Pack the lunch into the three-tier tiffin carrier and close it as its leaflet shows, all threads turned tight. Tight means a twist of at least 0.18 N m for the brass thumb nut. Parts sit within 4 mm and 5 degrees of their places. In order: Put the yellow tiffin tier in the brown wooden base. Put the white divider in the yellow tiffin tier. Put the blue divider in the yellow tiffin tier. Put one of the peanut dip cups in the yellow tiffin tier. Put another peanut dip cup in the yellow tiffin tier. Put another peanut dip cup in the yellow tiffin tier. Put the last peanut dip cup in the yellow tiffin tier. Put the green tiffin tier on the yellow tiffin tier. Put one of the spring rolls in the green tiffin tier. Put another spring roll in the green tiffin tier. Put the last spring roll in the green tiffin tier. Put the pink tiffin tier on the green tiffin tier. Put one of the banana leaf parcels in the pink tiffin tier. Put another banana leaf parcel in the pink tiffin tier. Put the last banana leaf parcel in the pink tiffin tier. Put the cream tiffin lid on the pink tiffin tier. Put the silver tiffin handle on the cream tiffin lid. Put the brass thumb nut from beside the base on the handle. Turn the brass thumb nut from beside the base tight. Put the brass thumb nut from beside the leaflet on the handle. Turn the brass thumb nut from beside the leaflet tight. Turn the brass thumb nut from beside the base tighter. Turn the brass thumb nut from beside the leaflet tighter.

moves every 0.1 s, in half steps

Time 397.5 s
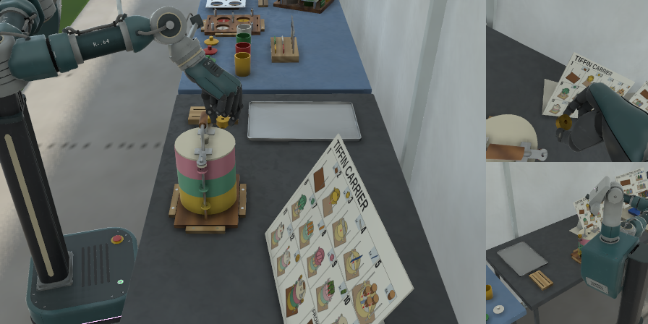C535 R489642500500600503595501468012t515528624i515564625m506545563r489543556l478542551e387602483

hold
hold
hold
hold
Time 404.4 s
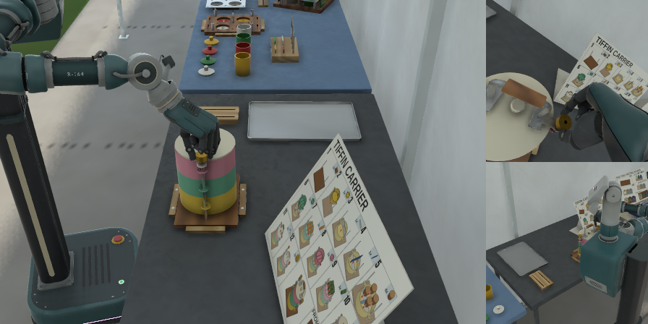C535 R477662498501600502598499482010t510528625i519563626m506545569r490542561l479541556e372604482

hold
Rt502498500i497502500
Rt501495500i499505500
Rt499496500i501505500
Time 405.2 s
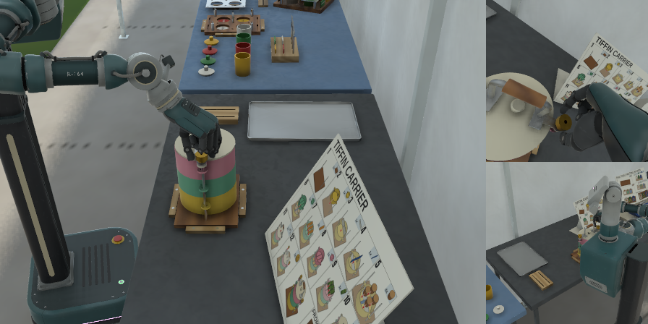C535 R477662498501600502598499482014t503526625i526566626m506545569r490542561l479541556e372604482

Rt497509499i503491499
Rt506512499i496489498
Rt510513498i492487496
Rt511508500i494491497
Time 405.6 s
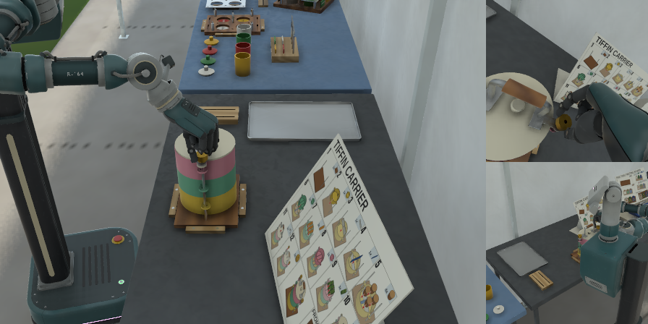C535 R477662498501600502598499482002t500534624i529558625m506545569r490542561l479541556e372604482

hold
Rt512507499i495492497
Rt512508498i494492496
Rt513508497i493492496
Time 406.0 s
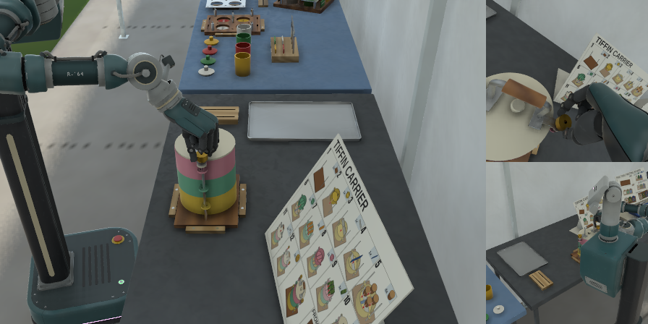C535 R477662498501600502598499482005t503532625i526560626m506545569r490542561l479541556e372604482

Rt513509497i494491496
Rt512511497i494490496
Rt511512496
Rt510513496i497488496
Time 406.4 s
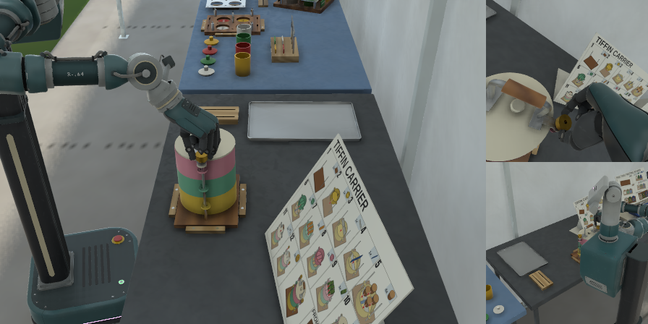C535 R477662498501600502598499482011t510528625i518563626m506545569r490542561l479541556e372604482

Rt504500500i497501500
Rt503497500i498504500
Rt501496500i499505500
Rt497497500i504503500
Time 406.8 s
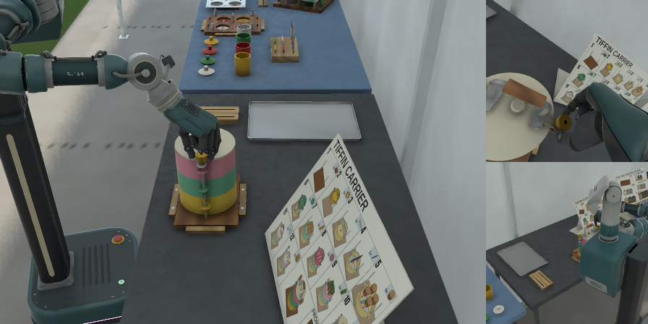C535 R477662498501600502598499482016t514525625i515567626m506545569r490542561l479541556e372604482

Rt490500500i510499500
R498500501t486505500i514495500
Rt486508500i513492500
Rt494509499i506492499
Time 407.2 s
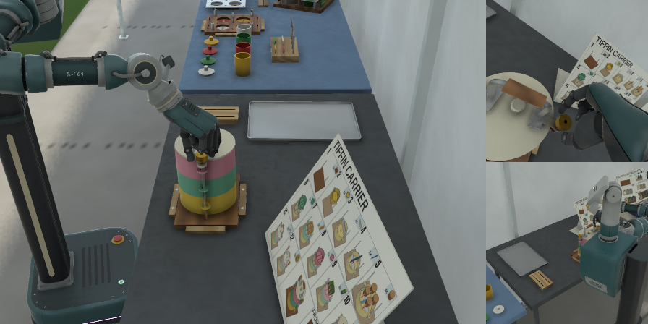C535 R477662498501600502598499482012t501527625i529564626m506545569r490542561l479541556e372604482

Rt503511499i498490498
Rt510513499i493487497
Rt512508500
Ri495491497
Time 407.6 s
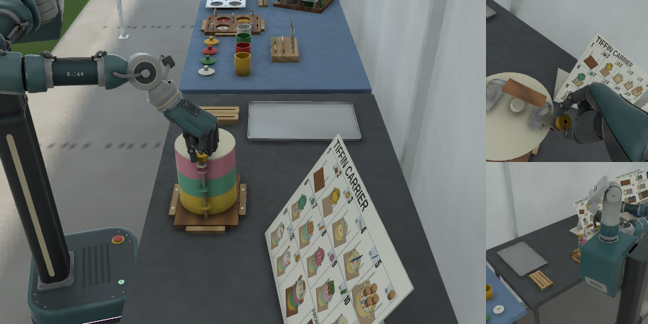C535 R477662498501600502598499482003t501533625i529558626m506545569r490542561l479541556e372604482

Rt511508499i494492496
Rt511508498
Rt512508498i493491496
Rt513509497i494491496
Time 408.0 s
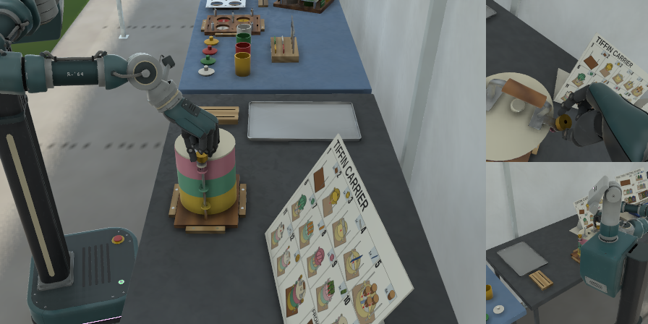C535 R477662498501600502598499482006t504531625i525560626m506545569r490542561l479541556e372604482

Rt513510497i493490496
Rt512512497i494489496
Rt511513496
Rt505500500i496500500
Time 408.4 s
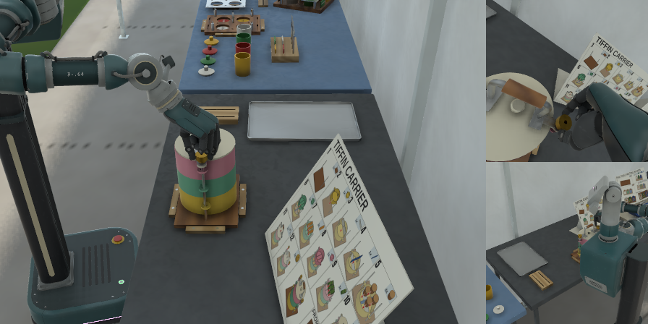C535 R477662498501600502598499482012t511527625i517564626m506545569r490542561l479541556e372604482

Rt503498499i498502499
Rt502496500i499504500
Rt499497499i502503499
Rt493499500i508501500
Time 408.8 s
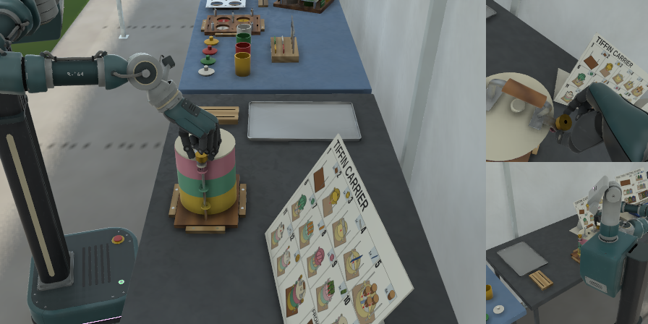C535 R477662498501600502598499482017t514524625i515567625m506545569r490542561l479541556e372604482

Rt487504500i513497500
Rt485508500i514493500
Rt490509500i509492500
Rt499510500i501491499
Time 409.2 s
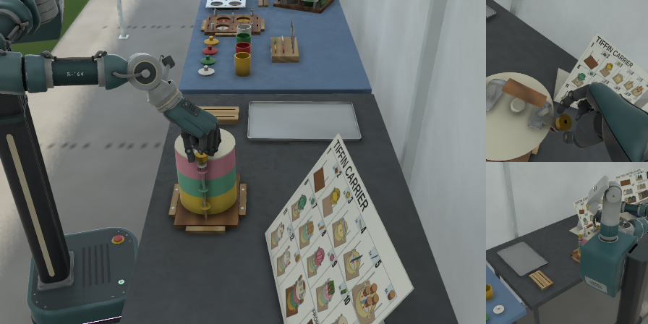C535 R477662498501600502598499482009t499529625i531562625m506545569r490542561l479541556e372604482

Rt508512499i495489497
Rt511512498i493487496
Rt511508499i494491497
Rt511507499
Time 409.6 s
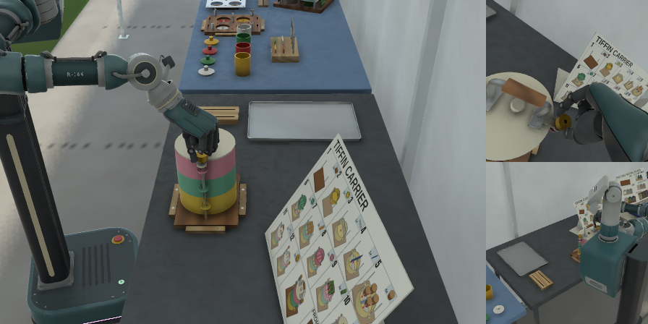C535 R477662498501600502598499482003t501534624i529558625m506545569r490542561l479541556e372604482

Rt511507499i494491497
Rt512508498i494491496
Rt513509498i493491496
Rt513510497i493491496
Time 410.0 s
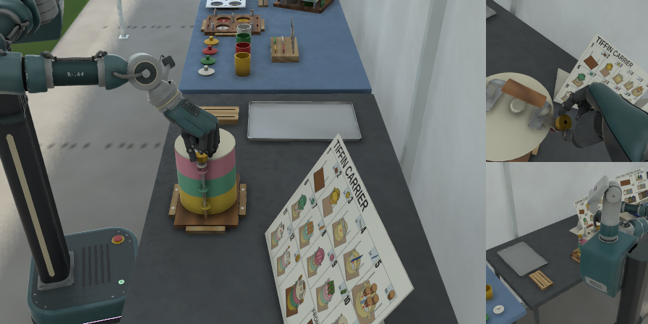C535 R477662498501600502598499482008t504530624i524561626m506545569r490542561l479541556e372604482

Rt513511497i494490496
Rt512513496i495489496
Rt510514496
Rt504500500i497501500
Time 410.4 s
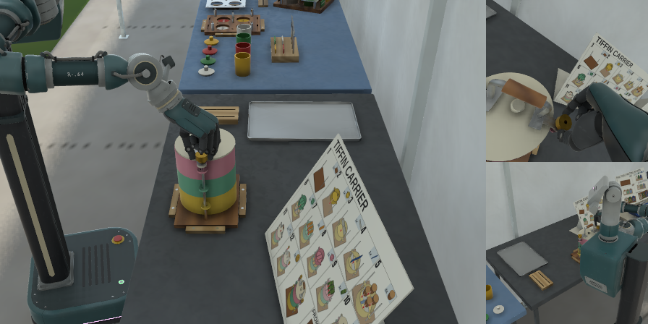C535 R477662498501600502598499482012t513527625i516564626m506545569r490542561l479541556e372604482

Rt502497500i499504500
Rt500496500i500504500
Rt495498499i505502499
Rt489501500i511498500
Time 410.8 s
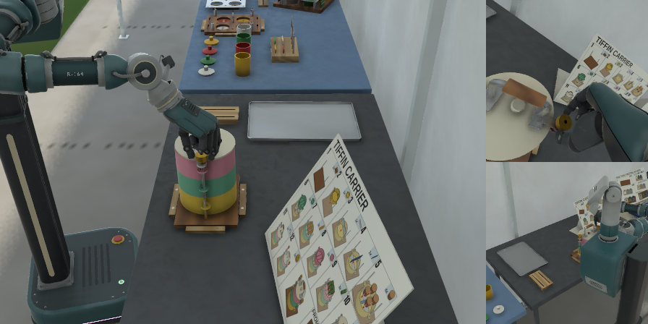C535 R477662498501600502598499482018t513524625i516568626m506545569r490542561l479541556e372604482

Rt485506500i514494500
Rt487508500i512493500
Rt496510499i505492499
Rt505512499i498490498
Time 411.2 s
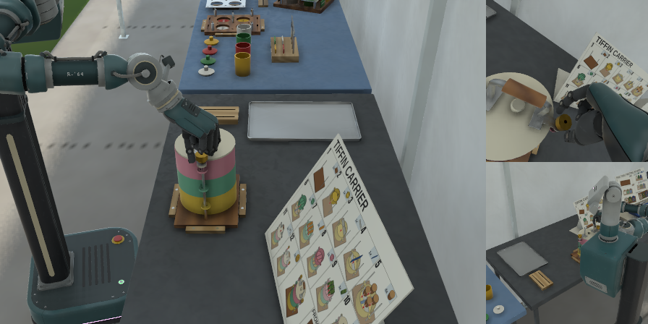C535 R477662498501600502598499482007t498531625i531561625m506545569r490542561l479541556e372604482

Rt510513499i493487497
Rt512508500i494490497
Ri494491497
Rt511508499i494491497
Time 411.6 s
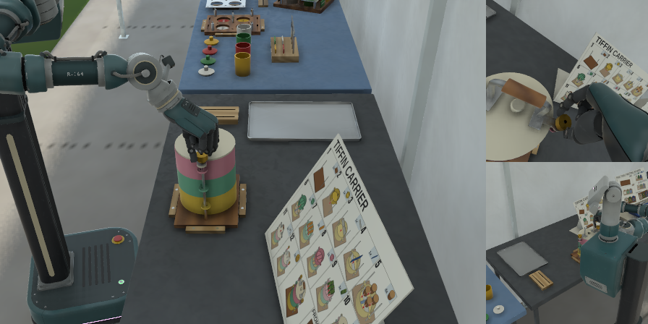C535 R477662498501600502598499482004t501533625i528559626m506545569r490542561l479541556e372604482

Rt512508498i493491496
Rt513508498i493491496
Rt513510497i493491495
Rt513511497i494490496
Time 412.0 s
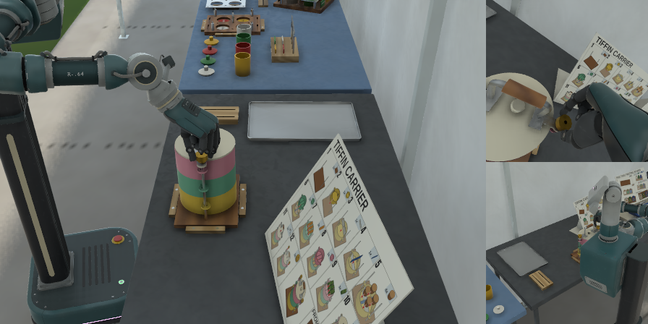C535 R477662498501600502598499482010t506529625i521563626m506545569r490542561l479541556e372604482

Rt512513496i495489496
Rt511514496
Rt505500500i497500500
Rt502497500i499503500
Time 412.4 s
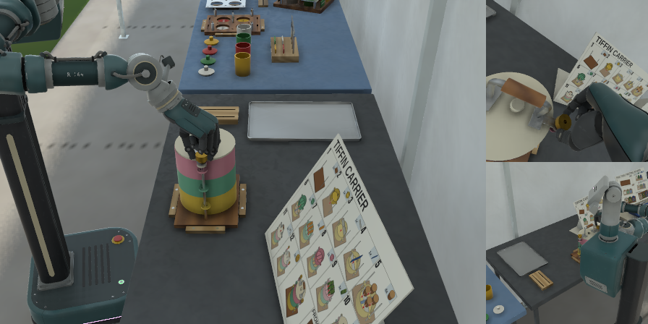C535 R477662498501600502598499482013t514527625i515565626m506545569r490542561l479541556e372604482

Rt501496500i500504500
Rt498497499i503503499
Rt491500500i508500500
Rt486504500i513496500
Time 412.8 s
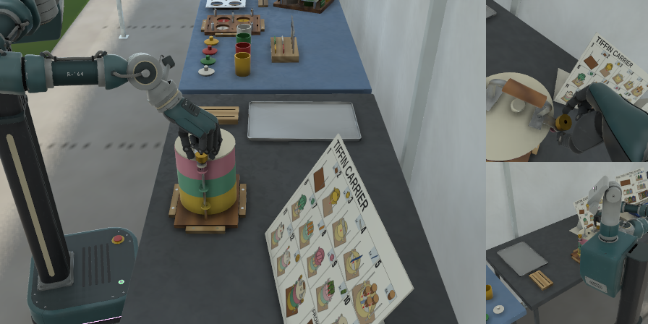C535 R477662498501600502598499482018t509524625i521568626m506545569r490542561l479541556e372604482

Rt485508500i513493500
Rt492509499i508492499
Rt501511499i500490498
Rt509512499i494488497
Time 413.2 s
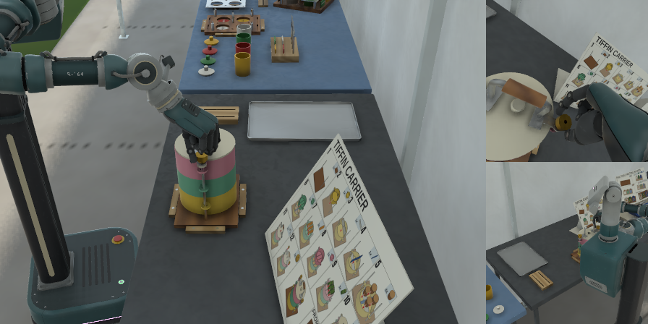C535 R477662498501600502598499482003t499533624i530558625m506545569r490542561l479541556e372604482

Rt511512499i493487497
Rt511508500i494491498
Rt512507499i495492497
Ri494492496
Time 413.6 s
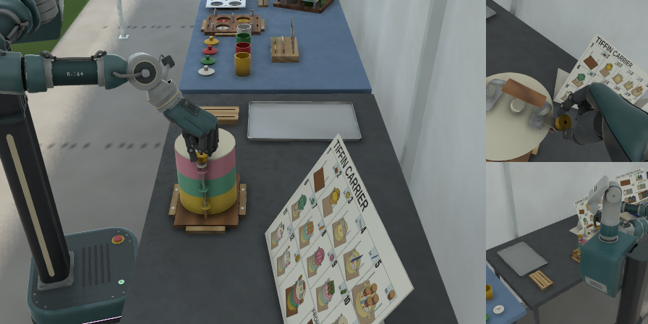C535 R477662498501600502598499482005t503532625i527559626m506545569r490542561l479541556e372604482

Rt512509498i494492496
Rt512510497i494491496
Rt512510497i494490496
Rt512512496i495489496
